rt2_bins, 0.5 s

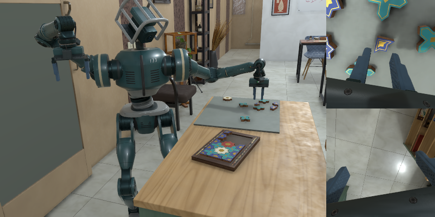R 412 -290 1153, 0 0 -100, 0 100 0, 110. L -12 703 857, 1 2 -100, -48 -88 -2, 32. Base. Camera 1574 -29 1384, -94 8 -32, 10 99 -5

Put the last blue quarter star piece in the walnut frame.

0 128 128 128 128 128 128 0 128 128 110 128 128 128 180 128 128 128
